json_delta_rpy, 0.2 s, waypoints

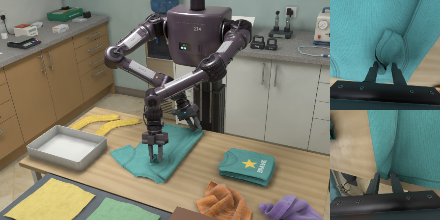R 247 70 28, 0 51 -86, 0 -86 -51, 26. L 563 4 30, 30 15 -94, -9 99 13, 32. Base. Camera 1690 683 985, -77 -42 -47, -46 89 -5

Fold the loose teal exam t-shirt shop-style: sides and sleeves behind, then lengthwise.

{"right": {"position": {"x": -0.3, "y": -9.0, "z": 1.8}, "rotation": {"roll": -0.4, "pitch": 0.3, "yaw": 0.0}}, "left": {"position": {"x": 0.0, "y": -11.6, "z": 0.2}, "rotation": {"roll": -0.2, "pitch": 0.7, "yaw": 0.0}}, "base": {"forward": -0.4, "left": -0.5, "turn_left": 0.0}}
